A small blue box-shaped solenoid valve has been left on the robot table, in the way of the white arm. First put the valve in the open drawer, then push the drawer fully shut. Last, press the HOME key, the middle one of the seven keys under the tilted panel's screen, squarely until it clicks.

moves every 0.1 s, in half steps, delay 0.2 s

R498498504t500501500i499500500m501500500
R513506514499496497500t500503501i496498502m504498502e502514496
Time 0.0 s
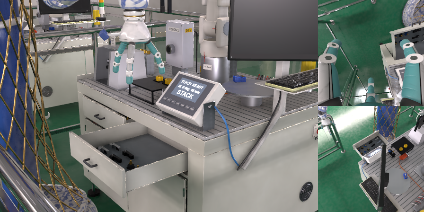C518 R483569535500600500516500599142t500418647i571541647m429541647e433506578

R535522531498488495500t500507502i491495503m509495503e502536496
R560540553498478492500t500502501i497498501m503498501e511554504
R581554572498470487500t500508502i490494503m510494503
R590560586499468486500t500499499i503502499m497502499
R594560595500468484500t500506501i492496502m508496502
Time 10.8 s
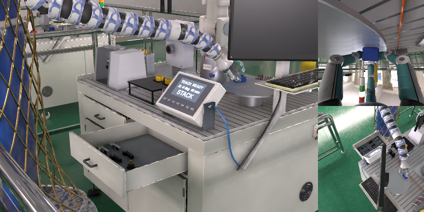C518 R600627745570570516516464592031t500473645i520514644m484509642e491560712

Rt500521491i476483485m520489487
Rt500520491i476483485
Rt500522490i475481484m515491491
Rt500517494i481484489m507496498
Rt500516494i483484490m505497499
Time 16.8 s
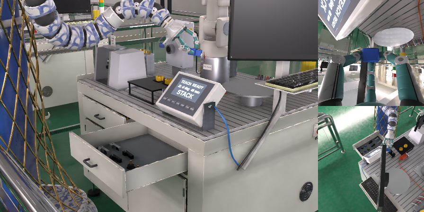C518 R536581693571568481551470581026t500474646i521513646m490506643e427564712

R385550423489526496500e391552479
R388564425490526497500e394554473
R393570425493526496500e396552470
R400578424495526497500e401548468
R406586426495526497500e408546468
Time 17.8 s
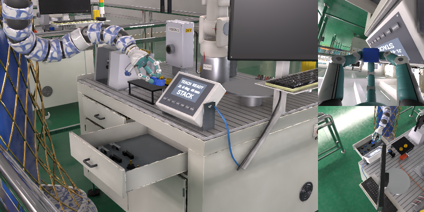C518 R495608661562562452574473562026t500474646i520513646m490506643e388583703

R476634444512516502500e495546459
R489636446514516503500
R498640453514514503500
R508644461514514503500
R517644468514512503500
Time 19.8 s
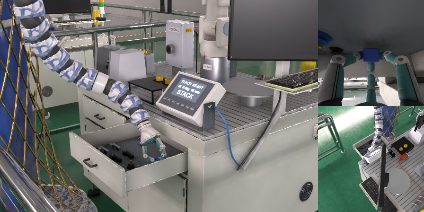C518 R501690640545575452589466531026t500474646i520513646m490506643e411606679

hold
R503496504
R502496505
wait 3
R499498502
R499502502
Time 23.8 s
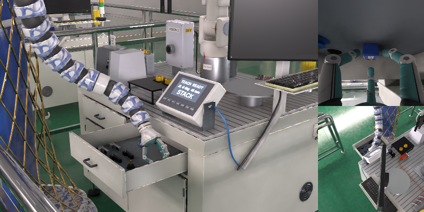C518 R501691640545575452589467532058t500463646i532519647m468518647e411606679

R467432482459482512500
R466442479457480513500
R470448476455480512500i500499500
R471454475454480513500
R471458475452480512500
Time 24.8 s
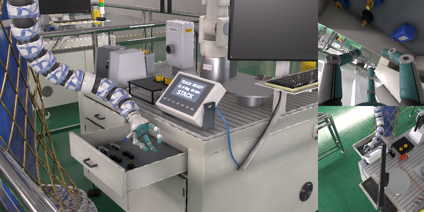C518 R492671632550551431580504560055t500465646i531518647m470518646e394609680

R466468470454478513500t500503499i495497499m504498499
R467468468454478513500t500501500i500500501m501499500
R462466461452476512500t500502500i498498500m503498499e441514454
R455464457454476513500t500509498i489494496m512493496e430512445
R440462444457474511500t500504501i496497500m503498501e410508427
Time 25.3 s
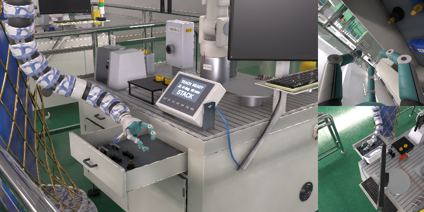C518 R485664625557533425568531566047t500468646i527516646m473516646e385612673

R427458430462474511500t500505501i496498501m503498501
R416460417477476505500t500504501m501500502
R408466410495480502500i497498500m503498500
R409474413515486497500t500505500i496498500m504498500
R414480420532492492500t500505500i496498500m504498500
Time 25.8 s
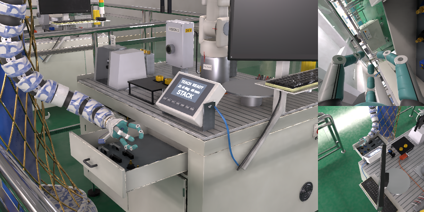C518 R474656613568518429554554565033t500475647i521512647m479512646e367613658

R423490432543498489500t500505500i496498500m504498500
R433494443548502488500t500505500i496498500m504498500
R439502448550502489500t500505500i496498500m504498500
R444506453551502490500t500505500i496497500m504498500
R450510454551502490500t500505500i496497500m504497500
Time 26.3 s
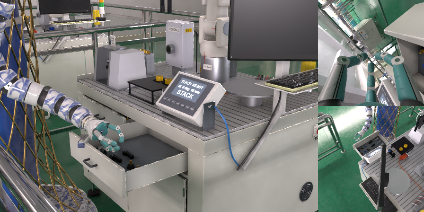C518 R458654597572529437552537577020t500483646i516509646m484509646e346606643

R452518458551502490500t500505500i496497500m504497500
R457528462551502490500t500505500i496498500m504497500
R462538465551502490500t500505500i495498500m504498500
R473556474552500488500t500505500i495498500m505498500
R486580483551502490500t500504500i495497500m505498500
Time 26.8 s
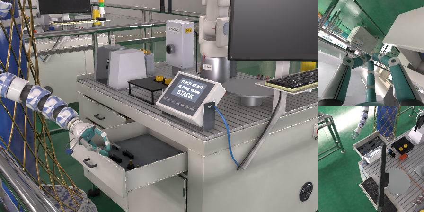C518 R447657588574544449555505584006t500491647i510506647m490506647e336599633

R505594498549502490500t500502499i497498499m502498499
R530596516544500490500t500505497i494496496m506496496
R545582530535500494500t500506497i494496496
R551556540525500496500
R556530543516500500500i494496497
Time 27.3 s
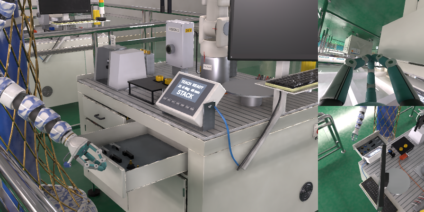C518 R446673586577553465555473579000t500493647i507504647m493504647e338601630

R563512548512500502500
R569504554512500507500m506496497
R583498561513502509500t500506497i495500497e571486454
R602498572517502511500t500508496i496503498m506499498e592490466
R615498582518504512500i496504498e609490476
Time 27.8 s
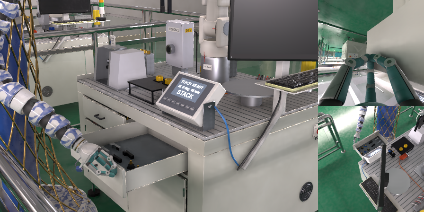C518 R457680594577557472555461574000t500490649i505498646m493502646e349603625

R621498587520504513500t500508496i496505498
R622498590520504513500t500508496
R620496589519506515500t500508496i496506498
R620496589522506514500i496507498
R622494590522506514500t500507496i497507499
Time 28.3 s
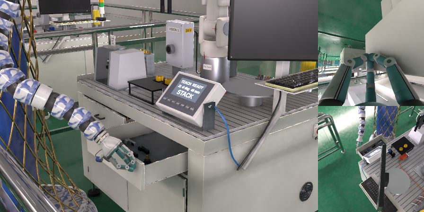C518 R476680608571567478560458568000t500489649i506497646m494501646e371601620

R623494591522504514500i497508499
R622492590522504514500
R620492589520506513500
R613490585520506513500t500507497i497509500
R595490575517506511500i497510500
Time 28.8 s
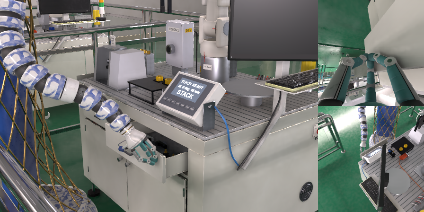C518 R495681621564575486565456562001t500488648i507496645m495502646e392598622

R576488560514504508500t500506497
R547492539
R528492524505504503500
hold
Rt500505497i498510500
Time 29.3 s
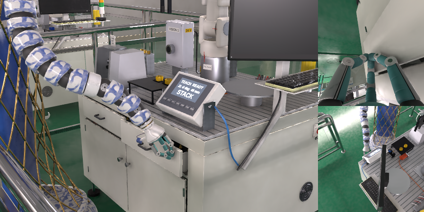C518 R511681633559581493569455556001t500488648i508496644m496502646e410596629

hold
Ri498511500
R513492514
R515492515
R518492517
R520492518
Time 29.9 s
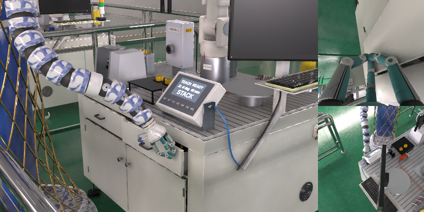C518 R512681634558581493570454555001t500488647i508496644m496502646e411595629

R522492519
R522492519
R520492518
R520492518
R517492519
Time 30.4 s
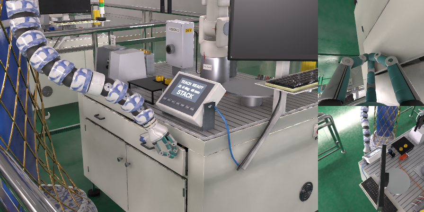C518 R514681635559581493570454555001t500488647i508496644m496502646e414596631

R519492520
R519494520
R520494518
R499498502500500500500
R499496502500504500500
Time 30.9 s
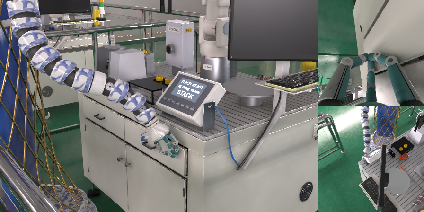C518 R515681636559581494569454556002t500487647i508495643m496502646e415595632

R499496502499504502500
hold
hold
R502496505
Ri499508501
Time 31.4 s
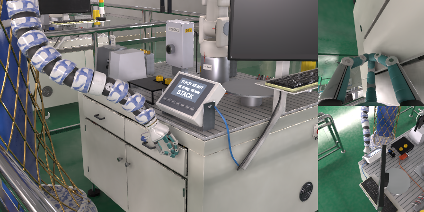C518 R515681636559581494569454556000t500488647i508497643m496503646e414595631

R490476497503502499500t500502499i500510502m500499499
R472446485509500500500t500493500i507514503m493503500
R457412479516496500500t500485500i514518503m486507501
R451386482523490499500t500484500i515515502m486508501
R455372495530486500500t500491500i510507501
R459368507531484501500t500498500i504502500
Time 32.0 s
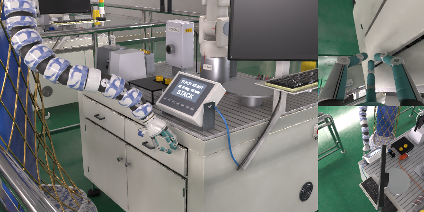C518 R511672634559581498569451553021t500478647i516512646m488507646e410592625

R470364522534482500500t500501500i500499500
R481362531535482499500t500502500i499498500
R497362542535480499500t500502500i498498500
R513370551535480499500e510458469
R531382560530482499500t500501500i499498500e531470485
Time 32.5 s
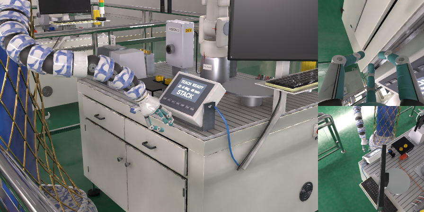C518 R506646637558579521564440548034t500475647i522515647m481511647e402577608

R544402565526484498500t500501500e546484500
R541432554519488499500i499499500e545492506
R528458536t500501500i499499500
hold
Rt500501500i499499500
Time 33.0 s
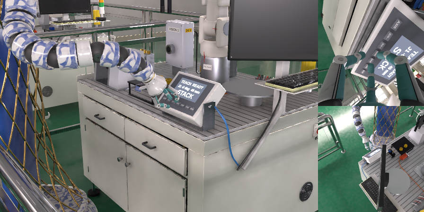C518 R512626648555573541559431543031t500476647i521513647m481511647e408571605

hold
R499498502
hold
hold
hold
R497500501
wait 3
Rt500501500
Rt500510501i498499502m501499502
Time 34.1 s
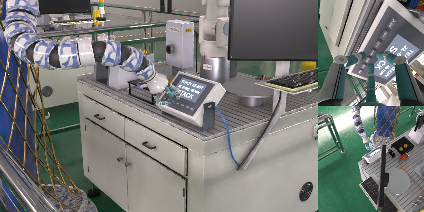C518 R513625649555572542559431542030t500477647i520512646m481511647e409571606

Rt500528498i496500506m500500506
Rt500545489i494500507m504497508
Rt500544482i495501506m500499506
Rt500526487i495500503m505496502
Rt500511493i498500501
Rt500504497i497499500
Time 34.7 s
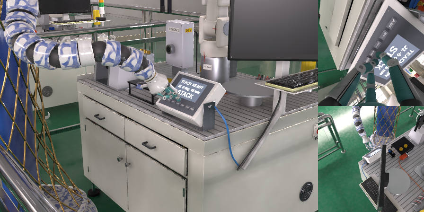C518 R513625649555572542559431542027t500521639i516513655m480511655e409571606

Rt500497503i496497496m504498496
Rt500488508i495495483m505497484
Rt500474515i501496465m502500466
Rt500476511i508500460m497503460
Rt500483507i509504471m493505473
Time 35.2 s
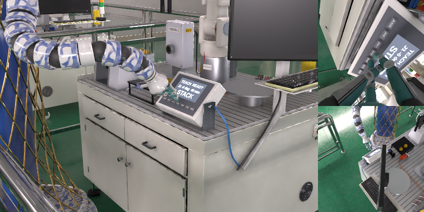C518 R513625649555572542559431542013t500524638i506507645m491504645e409571606

Rt500486506m498505485
Rt500492503i502503497m497503494
Rt500495501i501501498
Rm499501497
R502500505
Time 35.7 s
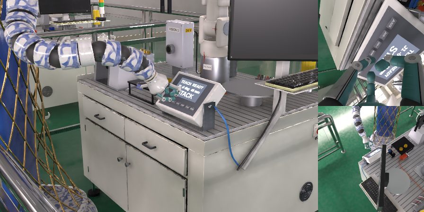C518 R513625649555572542559431542010t500502646i516509610m485509610e409571606

R505504507
R507506508
R507508508
R507506508
R509506509
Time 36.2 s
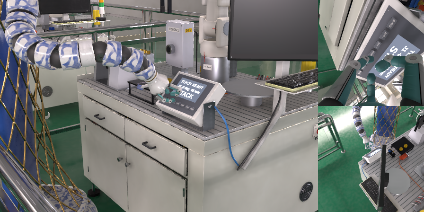C518 R514626650555572542559431542010t500500646i516509609m484510608e410571607

R509506509
R509506509
R507506508
R507506508
R507506508
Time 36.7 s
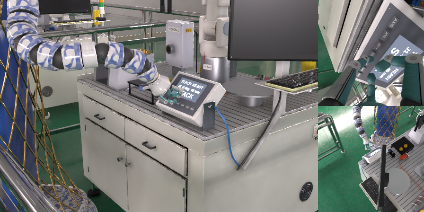C518 R515628651554572543559431542010t500500646i517509609m484510608e412572608

R507506508
R505506507
R506506506
R506508506
R506508506
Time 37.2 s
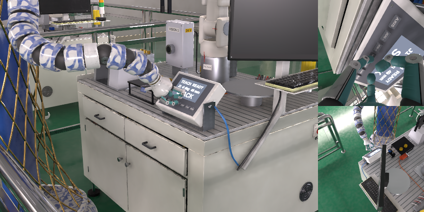C518 R517629652555572543559431542010t500500646i517509609m484510608e413574610

R505508507
R505508507t500499501
R499498502
hold
Rt500497502
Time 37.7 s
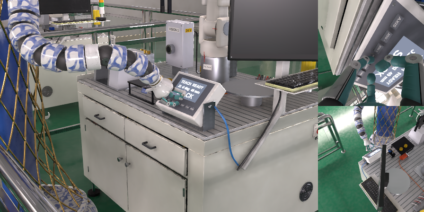C518 R518631653555572542559431542011t500502645i517509609m484510608e414574610

Rt500497502
hold
Rt500497502
R499498502
R492490498
R482478490t500497502
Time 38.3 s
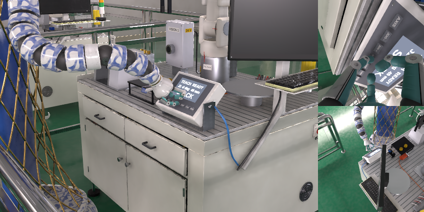C518 R518630652555572542559431542010t500501646i517509609m484510608e414574610

R466458479
R451440469t500499500
R444430465t500502499
R442432464502500501500
R452442471
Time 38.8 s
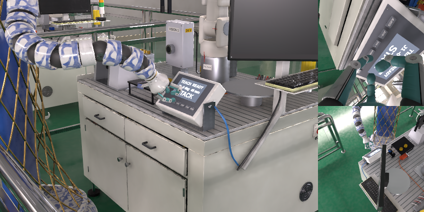C518 R512623649555572542559431542011t500498648i517509609m484510608e410571606

R462454477e462492481
R476470485e476506494
hold
hold
hold
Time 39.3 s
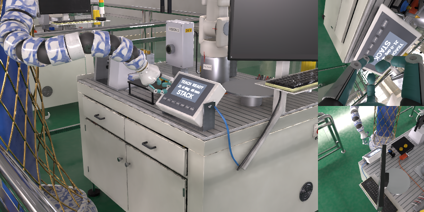C518 R504614643555572542559431542010t500500647i517509609m484510608e401566601

hold
Rt500499500m499500501
Rt500488504i503502511m496501511
Rt500466508i517510531m482510531
Rt500437504i540523537m460523537
Rt500434495i548528524m452528524
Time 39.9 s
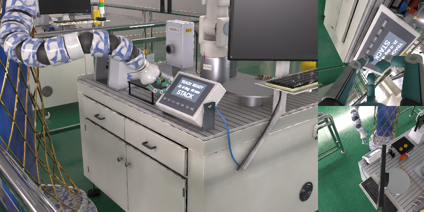C518 R504613643554572543559431542017t500493650i518510616m482510616e401567601

Rt500455492i534520508m467519508
Rt500478493i518510499m483510499
Ri507504499m493504499
hold
hold
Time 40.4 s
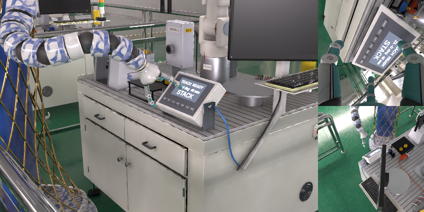C518 R504613643554572543559431542142t500419647i569540647m432539647e401567601

hold
hold
hold
hold
hold
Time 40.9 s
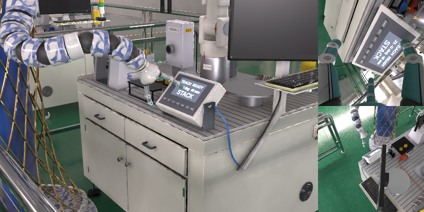C518 R504613643554572543559431542142t500418646i571541647m429541647e401567601

hold
hold
hold
hold
hold
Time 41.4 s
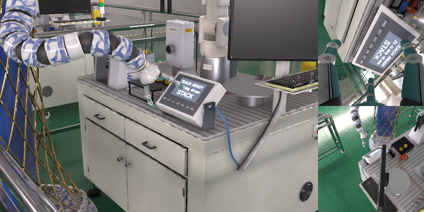C518 R504613643554572543559431542142t500418646i571541647m429541647e401567601

done
